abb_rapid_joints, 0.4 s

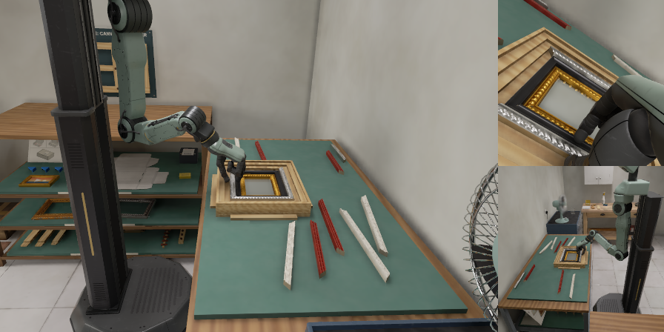R joints 44 -11 125 26 -84 -33, 421 -171 69, 5 7 -100, 100 -8 4, 10, tips 20 36 148, 21 76 150, 8 54 76, -14 52 68. Torso joints 721. Base. Camera 345 -1307 614, 11 91 -40, 99 -10 4
MoveAbsJ [43.6,-11.3,125.1,26.5,-83.8,-33.3], vmax, fine, tool0;
g_MoveTo 9.7;
Set_thumb [20.0,36.4,148.5];
Set_index [21.5,76.2,150.5];
Set_middle [8.4,54.2,76.1];
Set_ring [-14.2,51.6,67.6];
Set_torso [721.3];
Set_base [0.0,0.0,0.0];

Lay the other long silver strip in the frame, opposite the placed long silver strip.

MoveAbsJ [43.8,-11.3,125.4,26.5,-84.2,-33.3], vmax, fine, tool0;
g_MoveTo 11.6;
Set_thumb [20.0,34.0,148.4];
Set_index [21.1,77.4,150.5];
Set_middle [8.5,53.0,80.3];
Set_ring [-14.2,49.6,71.6];
Set_base [0.1,0.0,0.0];
